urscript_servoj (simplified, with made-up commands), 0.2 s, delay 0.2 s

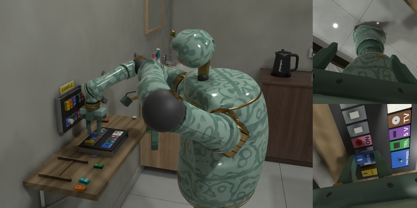R joints 113 62 -114 103 121 -92 1, 482 -345 922, 0 0 -100, -91 40 0, 37. L joints 134 38 -87 136 -87 106 -115, 279 122 1112, 0 0 -100, 0 -100 0, 110. Torso joints 288. Base. Camera 409 1041 1567, -14 -93 -35, -99 15 2
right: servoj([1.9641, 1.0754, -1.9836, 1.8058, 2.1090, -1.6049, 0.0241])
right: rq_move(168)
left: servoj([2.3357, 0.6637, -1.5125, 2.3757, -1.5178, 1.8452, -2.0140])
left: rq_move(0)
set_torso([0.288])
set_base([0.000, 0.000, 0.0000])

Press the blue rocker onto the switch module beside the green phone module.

right: servoj([1.9550, 1.0770, -1.9826, 1.8041, 2.0981, -1.5933, 0.0184])
right: rq_move(194)
set_base([0.000, 0.000, -0.0002])
